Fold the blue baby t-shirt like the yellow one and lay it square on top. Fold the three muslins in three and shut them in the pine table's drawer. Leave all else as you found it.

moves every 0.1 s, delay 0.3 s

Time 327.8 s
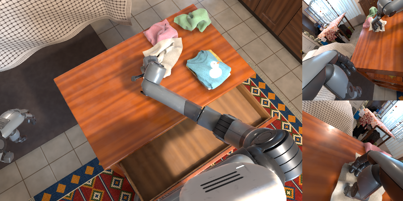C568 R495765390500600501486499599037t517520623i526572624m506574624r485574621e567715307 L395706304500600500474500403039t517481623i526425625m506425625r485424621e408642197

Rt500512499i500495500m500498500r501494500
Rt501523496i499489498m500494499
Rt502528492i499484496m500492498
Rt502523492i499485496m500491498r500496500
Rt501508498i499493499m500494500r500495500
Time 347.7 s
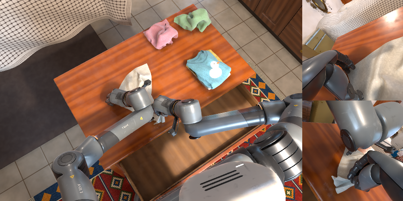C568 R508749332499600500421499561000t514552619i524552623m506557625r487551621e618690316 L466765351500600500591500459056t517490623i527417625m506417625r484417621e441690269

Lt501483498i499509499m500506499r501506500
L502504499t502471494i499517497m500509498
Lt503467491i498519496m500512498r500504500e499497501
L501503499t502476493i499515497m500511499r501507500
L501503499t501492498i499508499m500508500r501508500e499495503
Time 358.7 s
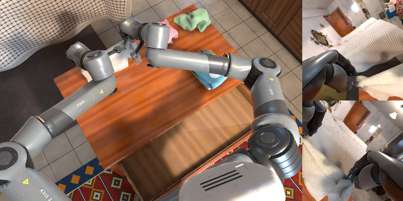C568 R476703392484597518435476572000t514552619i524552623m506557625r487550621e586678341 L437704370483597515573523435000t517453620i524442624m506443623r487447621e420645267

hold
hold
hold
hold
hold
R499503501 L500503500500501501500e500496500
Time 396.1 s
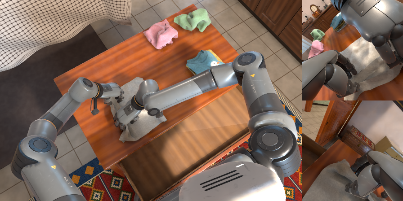C568 R474759323495600497414494450024t517527624i525567624m506567624r486567621e577675344 L459760350495600496413494450022t517473624i525434625m506434624r486433621e427659274

R514501508502500497500 L514502508502500497500
R516502508501500498500i500502500r500502500 L515501509502500498500t500503500
R516501508501500498500t500498500m500501500r500501500 L516502509502500498500
R516501509501500498500i500501500 L516502509i500499500
R516502509t500499500 L516501510501500499500
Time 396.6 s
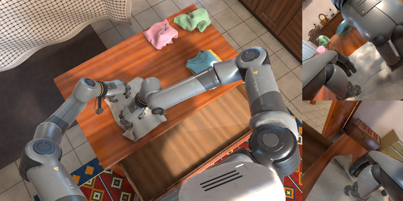C568 R482760328504600503413505450033t517522624i526572625m506572625r485572621e578670345 L466760355504600502413505450033t517478623i526428624m506428624r485428621e428665273

R516502508500500499500 L516501510
R515501508501500499500 L516501509500500499500t500501500m500499500
R514500508501500499500 L514501508
R513501507500500499500t500499500i500501500m500501500r500501500 L511501507501499499500r500499500
R511500505 L510500505
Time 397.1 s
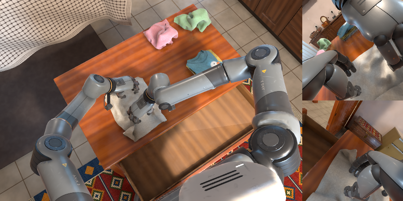C568 R491760332507600504414508450035t517521624i526573625m506572625r485573621e585668345 L476760360507600504413508450035t517479623i526427625m506428624r485427621e433668276

R510498504i500501500m500502500r500501500 L508498504t500501500i500499500m500499500r500498500
R509494503t500499500m500501500 L508493503500500501500
R509490503t500498500i500501500m500502500r500501500 L509490502t500502500i500498500m500498500
R509486502499500501500i500501500m500501500 L508486501499499501500
R508484501499500502500t500498500i500502500m500501500r500502500 L507484500499498501500t500502500i500498500r500499500
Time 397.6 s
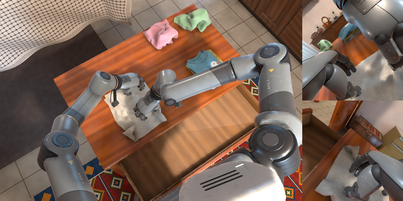C568 R497759336508600504414509450037t517520624i526574625m506574625r485574621e590665345 L481759363508600504414509450036t516480623i526427625m506426624r485426621e437669279

R506486500e509484500 L505485499499498501500m500499500
R504489500499500501500m500501500e506488500 L504488499r500499500
R503492500 L503492499500499501500
R502494500 L502495500
L500498500
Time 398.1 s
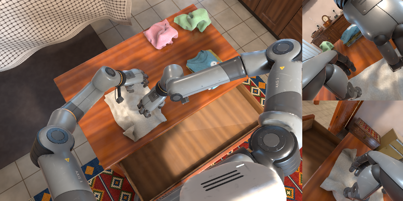C568 R502751336505600504414506450041t517518624i526576625m506575625r485576621e596659344 L485751363505600503415506448041t516482623i526424625m506424625r485425621e436661281

L500499500
hold
L500501500
hold
R501501499500502500500 L499501500
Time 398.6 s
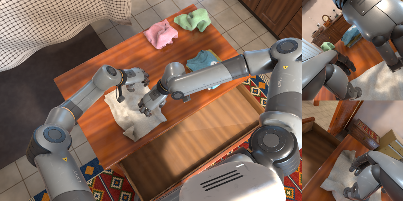C568 R502748336505600503414506450042t517518624i526576625m506576625r485576621e597657344 L486748363505600503415505447041t516482623i526424625m506424625r485424621e435658281

R502500499500504500500
R503500500500506501500 L498501501
R503500500500508501500 L497502502
R505500499500512501500 L497502502
R506499499499514501500t500499500 L496501502t500501500r500499500
R505499499499515501500 L496501502
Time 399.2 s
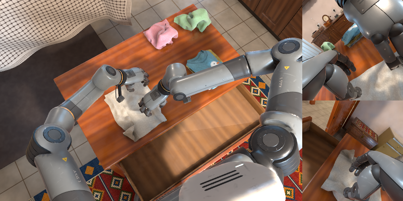C568 R503748336505600502411505455042t517518624i526576625m506576625r485576621e599657343 L485748363505600503415505447041t516482623i526424625m506424625r485424621e435658281

R505499499500515501500 L496502502499500500500
R505499498500515501500 L496502502
R504500499500516501500i500501500m500501500r500501500 L495502502i500499500m500499500
R504500498500516501500 L495502502
R504500498500515501500 L496502502500500501500
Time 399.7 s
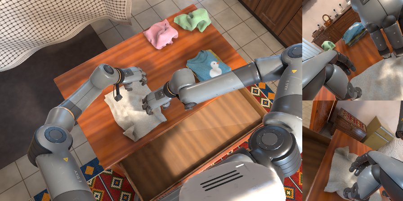C568 R506747336504600500402504479042t517517624i526576625m506576625r485576621e607658339 L483749364505600502415505447042t516483623i526424625m506424625r485424621e436659281

R504500498500515501500 L496502502
R504501499501516501500 L496502502
R503501499501516501500 L496503502
R502501497500515501500 L496503502
R502501498500515501500 L496502502
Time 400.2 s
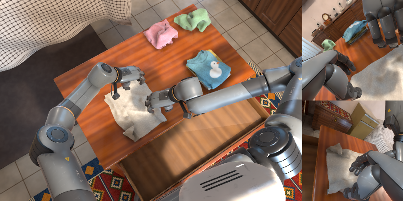C568 R508746335502600499400502509043t517517624i526577625m506577625r485577621e614664333 L481749365504600502415504447043t516483623i526423625m506423625r485423621e436660281

R502501498501515501500t500499500 L496502501t501501500r500499500
R501501498501516501500 L496502501
R501501498500516500500e500511495 L496502502
R501501498500515500500 L496502502
R501501499501515500500i500501500r500501500 L496502501i500499500m500499500
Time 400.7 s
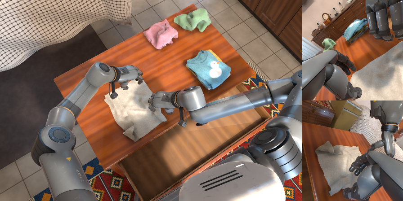C568 R509746334500600500408500538043t517517624i526577625m506577625r485577621e618672328 L478750366504600502415504447043t516483623i526423625m506423625r485423621e437661281

R501502499500515500500 L496502501499500501500
R501501499500515500500 L497503501
R501501498500515500500 L498503501
R500501498500516500500t500499500m500501500 L497503500t500501500
R499502499501516500500 L496502500
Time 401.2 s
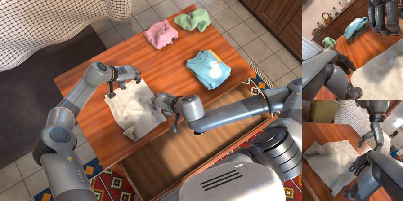C568 R510746334500600500423500564044t517516624i526577625m506577625r485577621e618680324 L476751367503600502415504447044t517483623i526423625m506423625r485423621e438662281

R498502499501515500500 L496502501
R498502498500515500500e488514498 L497502501
R498502498500515500500 L498502500r500499500
R498502497500516499500 L497502501500500501500
R497503497500516499500 L497502501
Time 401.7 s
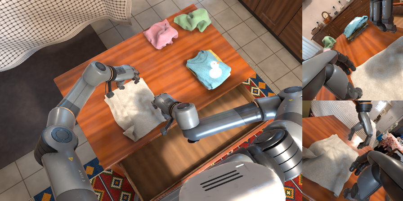C568 R509746333499600500445500584046t516516624i526577625m506578625r485578621e614689321 L474751368503600501415503447045t517484623i526423625m506422625r485423621e438663281

R496503497500515500500 L498502500
R496503497500515500500i500501500m500501500r500501500 L497503500499500501500t500501500i500499500m500499500
R496503497500515500500 L497502501
R495503497501515500500e480514495 L498502501
R495504496501516500500e479514495 L498502501
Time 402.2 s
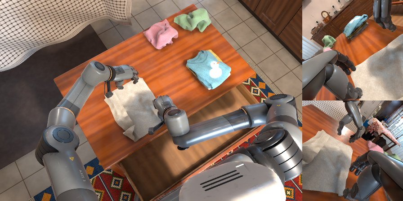C568 R508747332500600500473500596046t516516624i526577625m506578625r485578621e606699318 L473752368502600501415503447045t517484623i526423625m506422625r485422621e438663281

R494504496500516500500t500499500 L498503500r500499500
R494505496500515500500 L498503500
R494505496500515500500 L497503500500500501500
R495505496500515499500 L498503500
R495505496500515499500 L498503501
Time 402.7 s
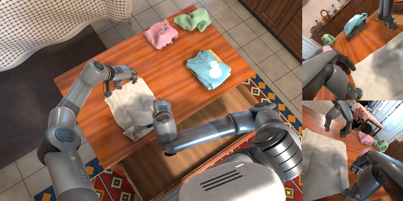C568 R505748330499600500502500600047t516516624i526578625m506579625r485578621e595707314 L472753368501600500415501447047t517485623i526422625m506421625r485422621e439664282

R492505496500515501500e478516477 L497503500499500500500
R492506496500515501500r500501500e474528443 L497504500i500499500
R494507495500516499500e472525436 L497504500
R496507494501516499500e471514448 L496504499
R494507495501515500500e472507458 L496505499
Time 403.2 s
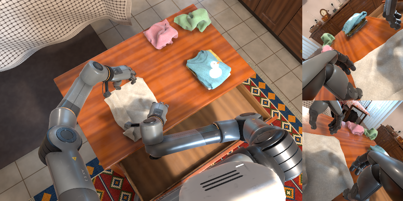C568 R502750328499600500531500595047t516515624i526578625m506579625r485578621e584715306 L470754368500600500415500447047t517485623i526422625m506421625r485421621e440665282

R494509496500515500500e472503466 L497506500
R493513495500515500500e475500476 L497508501
R493516494501514500500e478498484 L497512499
R494517495501512500500e483498491 L497514499
R494517496500510500500e486498496 L497513499
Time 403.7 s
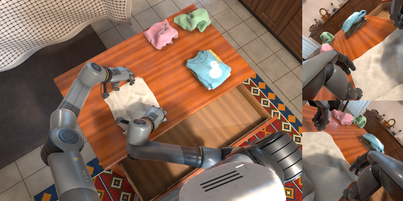C568 R499754326500600499558501582047t516515624i526578625m506579625r485579621e568723278 L468756368501600500415500447047t517485623i526421625m506421625r485421621e441667282

R495513497500507500500e490498499 L498510500
R497509498500505500500 L499507500
hold
hold
hold
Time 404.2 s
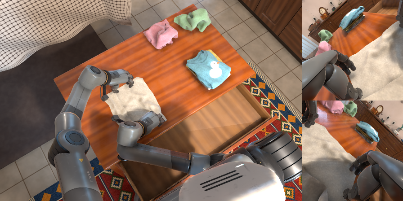C568 R495762323500600500574500567047t516515624i526578625m506579625r485579621e560722274 L467762367501600499415500447047t517485623i526421625m506421625r485421621e444673281

L499502501
L499503501
L500504500
L501504500
L500504500
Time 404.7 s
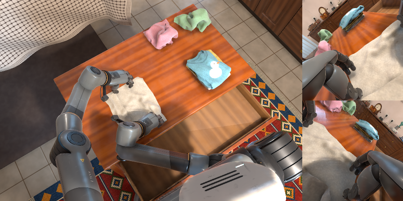C568 R495763323500600500575500566047t516515624i526578625m506579625r485579621e559722273 L467763367500600500415500447047t517485623i526421625m506421625r485421621e444674281

L500504500
L500504500
L500504501
L500504501
L500504500
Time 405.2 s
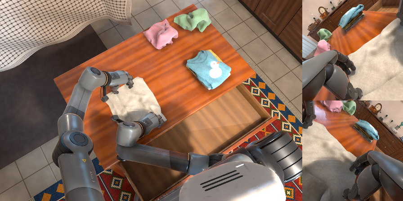C568 R495763323500600500575500566047t516515624i526578625m506579625r485579621e559722273 L467764367500600500415500447047t517485623i526421625m506421625r485421621e445675281

L500505500t500498500i500501500m500501500r500502500
L499505500t500490499i500505499m500503499r501506500
Lt500496500i500505500m500504500r500504500
L498504500t501490499i500506500m500504500r500505500
L498504500t502479495i499512498m500507499r500504500
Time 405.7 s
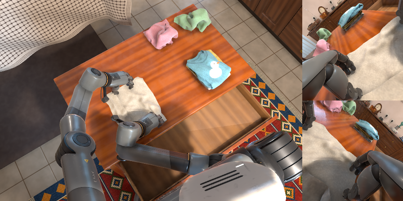C568 R495763323500600500575500566047t516515624i526578625m506579625r485579621e559722273 L467766367501600500415500447047t517485623i526421625m506422625r485421621e447677281

L498504499t503468490i499518496m500510498r500504500
L498504499t502474491i499516496m500510498r500505500
Lt501487495i499510498m500508499r501506500
L498503499t500494498i499508498m500506499r501507500
Lt500498500i499507499m500504500r501506500
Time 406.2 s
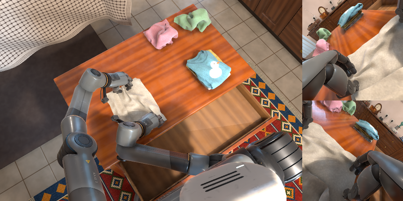C568 R495762323500600500575500566047t516515624i526578625m506579625r485579621e559722273 L466766367501600500415500447011t519461619i525436622m506431623r485429621e447678281

L498504500r500505500
Lt500500501i500505499m500501501r500504499
L498505499t501494499i499508498m500503500
Lt501494499r500502500
L498504499t502486494i499513496m500505499r500502500
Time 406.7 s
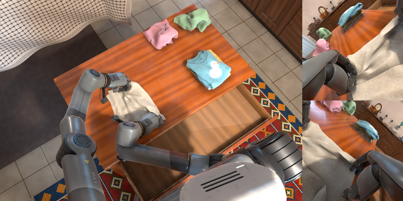C568 R495762323500600500575500566047t516515624i526578625m506579625r485579621e559722273 L466766367501600500415501447000t518454618i525440623m506440622r486438621e447678280

L498505498m500505499r500503500
L498505499t503484492i499516494m500506498
L498505499t503484492i499516494r500503500
L498505498i499516494m500505499
L498504498t503486493i499514495m500505499r500502500
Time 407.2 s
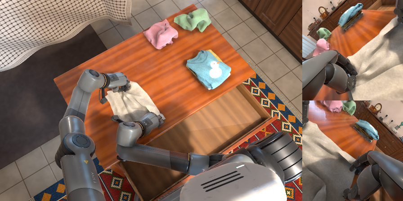C568 R495762323500600500575500566047t516515624i526578625m506579625r485579621e559722273 L465766366501600500415501447000t517452618i525441623m506443622r486442621e446678280

L498504499i499515494r500502500
Lt504484492m500505498r500502500
Li499515494m500506498
Lr500501500
Li499516493r500501500
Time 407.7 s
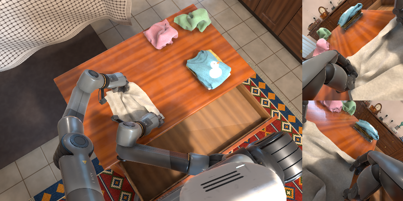C568 R495762323500600500575500566047t516515624i526578625m506579625r485579621e559722273 L464766366501600500415501447000t517450618i524444623m506446622r487446621e445677280

Lt504484492m500505498r500502500
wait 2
R498502502 Lt504484491i499517493
R497503504 Lm500506498
R496504506e498499510
R495504507e498499513 Lt504483491
R496504506e498499510 Li499518492m500506497r500501500
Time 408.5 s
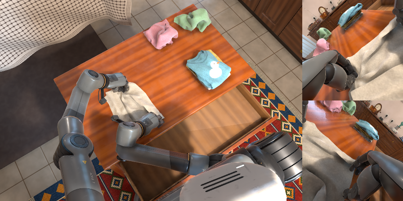C568 R495763323500600500575500566047t516515624i526578625m506579625r485579621e559721274 L464766366501600500415501447000t516448618i524444624m506447622r487449621e445677280

R497503504e498500506
hold
R499501501
hold
hold
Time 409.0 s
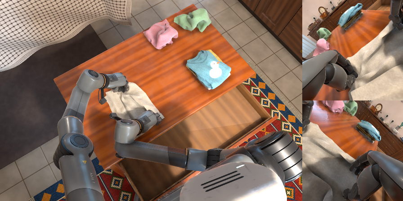C568 R493764326500600500575500566047t516515624i526578625m506579625r485579621e557721278 L464766366501600500415501447000t516449619i524445624m506448623r487449621e445677280

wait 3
R499502501
hold
R500501501501501500500
hold
R500502500500500500500
hold
R499504501
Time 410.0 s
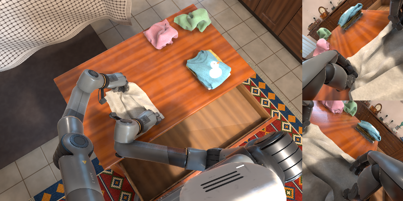C568 R493764326500600501576500565047t516515624i526578625m506579625r485579621e557721278 L464766366501600500415501447000t516449619i524445624m506448623r487450621e445677280

R499505501
R500504501
R500504500
R500505500
R500505500
R500506501t501500500r500499500
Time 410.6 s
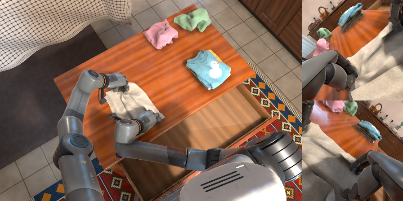C568 R492765326500600500576500565047t516515624i526578625m506579625r485579621e557721278 L464766366501600500415501447000t516449619i524445624m506448623r487450621e445677280

R499505500t501505500i500497500m500499500r501494500
Rt501514498i499492499m500496499
Rt502525495i499487498m500493499
R499504500t503533491i499483496m500489498r500496500
Rt503526491i499484496m500489498r500495500
R498503500t501512496i499491498m500491499r501493500
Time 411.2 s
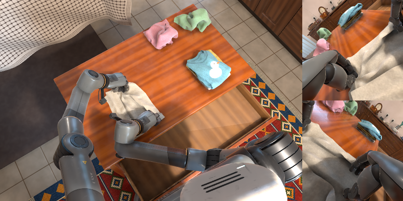C568 R492765326499600500576500565042t517518623i526575624m506578624r485575621e557721278 L464766366501600500415501447000t516449619i524445624m506448623r487450621e445677280

R498503500t500500501i500496500r501492500
R499504499t499495503i500498501m500498501
R499505499t499494504i500499501r500495500
Rt499493504i500500501m500500502r500496500
R499505499m500499501r500496500
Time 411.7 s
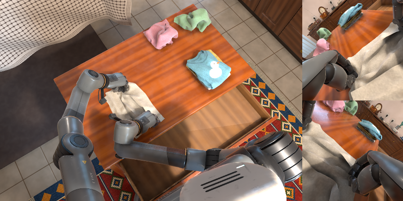C568 R492766326500600501576500565000t519546617i525560622m506564622r486566621e557721278 L464766366501600500415501447000t516449619i524445624m506448623r487450621e445677280

Rt500496501m500499501r500497500
R498506499t500503499i500498500m500498500r500498500
R498505499t501506498i500496499m500497500
Rt502515494i499491497m500495499r500499500
R499504499t503520490i499488495m500493498r500499500
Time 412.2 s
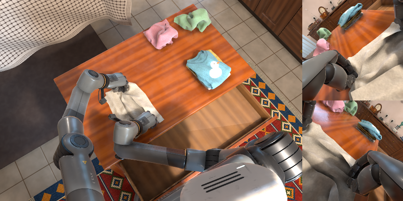C568 R492766325500600501576499565005t518539621i525559623m506562623r486559621e556721278 L464766366501600500415501447000t516449619i524445624m506448623r487450621e445677280

Rt503520490i499487495r500498500
R499505499m500495498
Rt503519491m500495499
Ri499486495m500494499r500498500
Rt503519491i499485495
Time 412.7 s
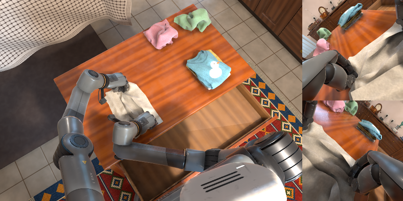C568 R491766325500600501576500565000t517545619i524557622m506557622r486557621e556721278 L464766366501600500415501447000t516449619i524445624m506448623r487450621e445677280

R499505499m500494498r500498500
Rt504520490i499484494m500493498r500498500
R500505500t504521489
Ri499483493m500493497
Rt504522489m500493497r500499500
